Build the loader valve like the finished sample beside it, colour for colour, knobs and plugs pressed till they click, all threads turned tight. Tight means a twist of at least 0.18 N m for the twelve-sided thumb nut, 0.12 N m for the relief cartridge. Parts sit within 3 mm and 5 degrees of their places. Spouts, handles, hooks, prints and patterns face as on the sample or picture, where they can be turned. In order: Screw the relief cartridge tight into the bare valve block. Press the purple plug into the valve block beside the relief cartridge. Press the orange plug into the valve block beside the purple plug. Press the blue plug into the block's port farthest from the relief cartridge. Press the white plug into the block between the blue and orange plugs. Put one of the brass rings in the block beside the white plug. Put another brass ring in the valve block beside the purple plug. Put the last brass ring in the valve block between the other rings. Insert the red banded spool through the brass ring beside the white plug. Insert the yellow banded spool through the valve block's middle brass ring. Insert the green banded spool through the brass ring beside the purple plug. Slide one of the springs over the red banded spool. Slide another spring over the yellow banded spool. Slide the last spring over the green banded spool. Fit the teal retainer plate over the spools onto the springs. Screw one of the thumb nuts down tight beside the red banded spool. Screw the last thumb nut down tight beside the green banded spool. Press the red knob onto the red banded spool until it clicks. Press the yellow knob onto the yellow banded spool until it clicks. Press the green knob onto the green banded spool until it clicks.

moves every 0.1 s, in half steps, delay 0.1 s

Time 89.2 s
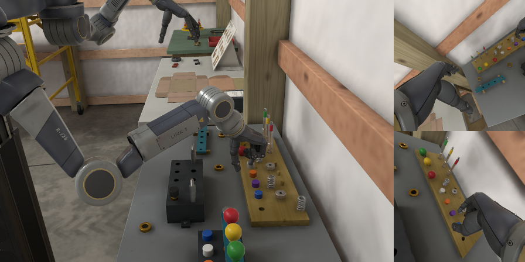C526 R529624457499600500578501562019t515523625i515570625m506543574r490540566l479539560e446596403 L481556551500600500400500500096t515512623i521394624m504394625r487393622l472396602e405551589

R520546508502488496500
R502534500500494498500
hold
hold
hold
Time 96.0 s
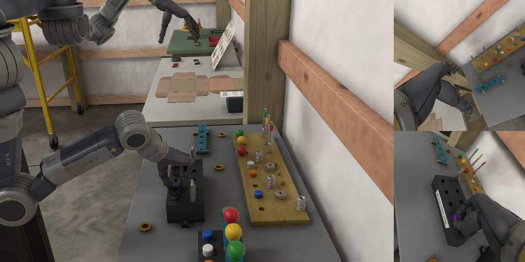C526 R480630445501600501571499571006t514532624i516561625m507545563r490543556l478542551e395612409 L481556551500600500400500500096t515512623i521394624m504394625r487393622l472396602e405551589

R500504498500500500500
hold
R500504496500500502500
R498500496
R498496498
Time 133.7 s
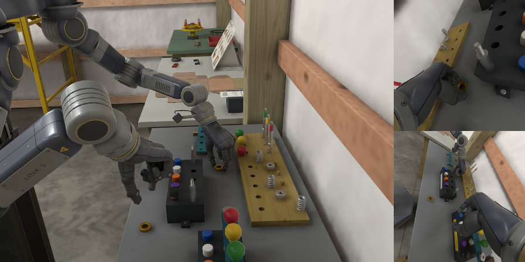C526 R471595389500600500547500588017t515524624i515569625m507543574r490540566l479539559e400589355 L511645492500600500429500571017t515475624i515431626m507457574r490460566l479461560e434586561

Lt500499500i500504499
Lt501494499i501508498m500500499r500500498l500500499
Lt501489498i502511497m500500497r500500497l501500497
Lt501488497i502511497r500500497
Lt501487497i502513497m500500497r500500497l501499497
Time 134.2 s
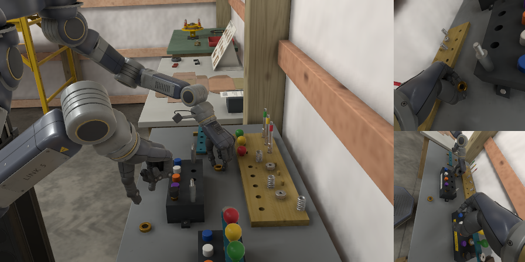C526 R471596389500600500547500588017t515524624i515569625m507543574r490540566l479539559e400589355 L511645492500600500429500571014t515474624i515433625m507457572r490460564l479461558e434586561

Lt501488497m500500497r500500497
Lm500500497r500500497l500500498
L498496500m500500497r500500497l500500498
L498478500
L498450500m500500497r500499497l500499498
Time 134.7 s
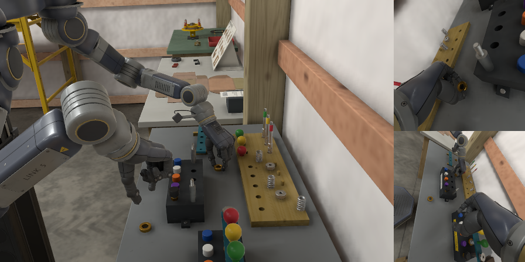C526 R471596389500600500547500588017t515524624i515569625m507543574r490540566l479539559e400589355 L510644492500600500430500571013t515473624i515434626m507457567r490460559l479460554e434586561

L494422496e512472518
L488406488m500500497l500499498e518466518
L478402474e522468512
L466408460m500499498r499499499l500499499e526472504
L454424446e528480496
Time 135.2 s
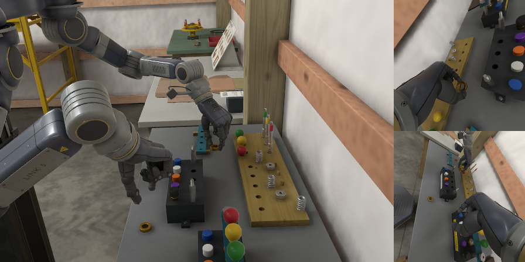C526 R471595389500600500547500588017t515524624i515569625m507543574r490540566l479539559e400589356 L508625489500600500429500571013t515473624i515434626m507457564r490459557l478459552e437579565

L446444434e530490484
L442476428t502488497m500499500r500498499e526504474
L444510430e518518468
L458550450e498532472
L476574472e482538480
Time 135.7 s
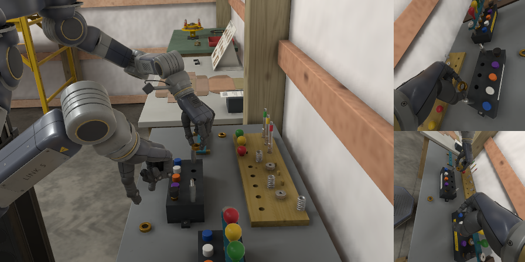C526 R471596389500600500547500588017t515524624i515569625m507543574r490540566l479539559e400589356 L493616470500600500430500571014t515473624i515434626m507455563r490457556l478458551e444579560

L488570490e478532488
L494548500e482520494
L498524502e490508498
Le498502500
hold
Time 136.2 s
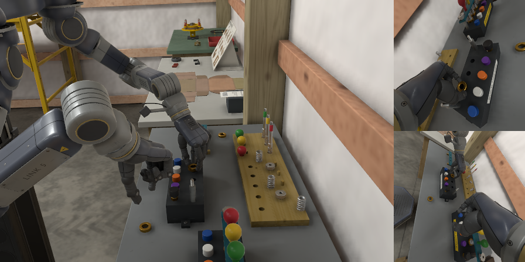C526 R471595389500600500547500588017t515524624i515569625m507543574r490540566l479539559e400589356 L491629468500600500429500571014t515473624i515434626m507455563r490457556l478458551e439585557

hold
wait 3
L500504502
L500510502
hold
hold
